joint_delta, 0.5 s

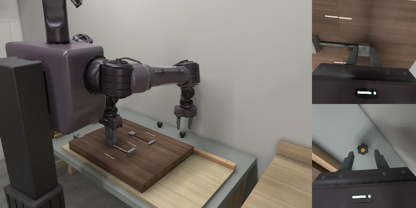R joints 86 26 -106 53 -71 8 77, 624 -233 46, 4 4 -100, 67 -75 0, 52. L joints 97 3 -112 120 -68 -5 15, 274 -21 70, 1 0 -100, 16 99 0, 29. Torso joints 789. Base. Camera -503 -683 630, 82 45 -35, 50 -87 3

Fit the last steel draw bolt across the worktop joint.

R500499499497500502498500 L476494474480518473483490 B500500500
